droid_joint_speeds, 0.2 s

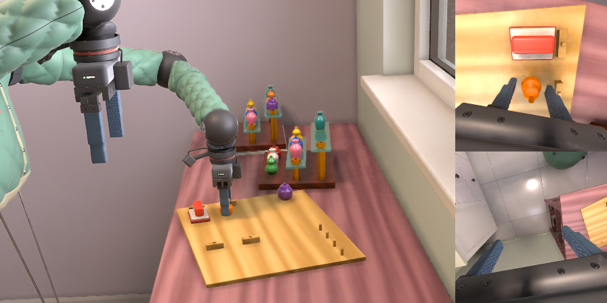R joints 145 87 -121 123 -75 108 -143, 524 -525 1180, 0 0 -100, 0 100 0, 110. L joints 72 45 -90 118 72 -85 72, 641 128 794, 0 0 -100, 3 100 0, 54. Torso joints 638. Base. Camera 755 -1461 1463, -6 95 -31, 100 4 -7

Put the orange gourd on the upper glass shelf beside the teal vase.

[0.00, 0.00, 0.00, 0.00, 0.00, 0.00, 0.00, 0.00, -0.02, -0.01, -0.01, -0.01, -0.02, 0.01, 0.00, 0.51, 0.000, 0.000, 0.000, 0.00]
